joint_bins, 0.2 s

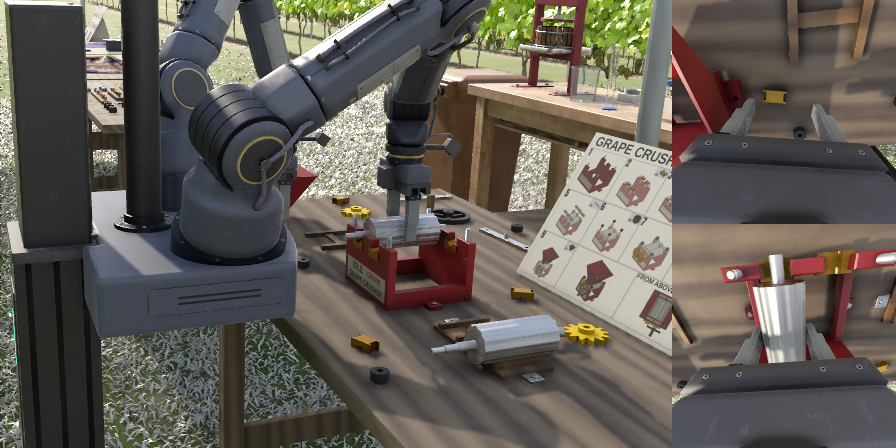R joints -11 59 30 96 -55 56 72, 427 36 103, 0 -1 -100, 0 -100 1, 56. L joints 17 29 -20 124 -24 19 -21, 318 370 62, 0 0 -100, -16 -99 0, 78. Torso joints 589. Base. Camera -254 -1259 519, 38 88 -27, 92 -38 4

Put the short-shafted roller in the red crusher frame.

128 131 126 128 126 125 129 108 128 128 128 128 128 128 128 181 128 128 128 128
